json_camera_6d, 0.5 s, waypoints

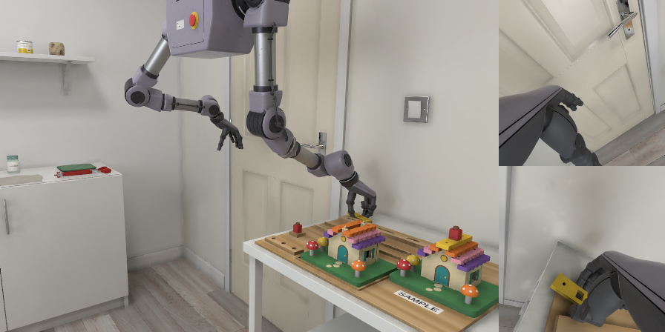R 388 172 1343, -1 98 19, 95 -5 31, 33, tips 15 21 125, 22 70 125, 5 69 125, -11 40 66, -27 38 59. L -88 -86 1751, -2 98 19, -80 10 -59, 96, tips 15 12 123, 26 -105 124, 5 -106 125, -16 -106 122, -40 -102 103. Base. Camera 1237, 1 -98 -18
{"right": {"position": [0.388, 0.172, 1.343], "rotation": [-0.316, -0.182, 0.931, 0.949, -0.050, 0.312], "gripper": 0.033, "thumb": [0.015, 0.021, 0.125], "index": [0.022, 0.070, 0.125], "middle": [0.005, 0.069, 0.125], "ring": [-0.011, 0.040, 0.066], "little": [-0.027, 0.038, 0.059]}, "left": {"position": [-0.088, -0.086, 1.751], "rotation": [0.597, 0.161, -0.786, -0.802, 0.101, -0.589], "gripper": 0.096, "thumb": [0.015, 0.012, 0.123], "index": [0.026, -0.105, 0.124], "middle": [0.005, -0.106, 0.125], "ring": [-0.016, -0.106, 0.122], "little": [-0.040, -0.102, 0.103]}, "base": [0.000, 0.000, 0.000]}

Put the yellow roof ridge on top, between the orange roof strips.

{"right": {"position": [0.388, 0.174, 1.342], "rotation": [-0.324, -0.178, 0.929, 0.946, -0.060, 0.319], "gripper": 0.010, "thumb": [0.016, 0.037, 0.122], "index": [0.022, 0.061, 0.124], "middle": [0.005, 0.061, 0.124], "ring": [-0.011, 0.040, 0.063], "little": [-0.027, 0.038, 0.056]}, "left": {"position": [-0.088, -0.086, 1.751], "rotation": [0.597, 0.162, -0.786, -0.802, 0.101, -0.588], "gripper": 0.096, "thumb": [0.015, 0.012, 0.123], "index": [0.026, -0.105, 0.124], "middle": [0.005, -0.106, 0.125], "ring": [-0.016, -0.106, 0.122], "little": [-0.040, -0.102, 0.103]}, "base": [0.000, 0.000, 0.000]}
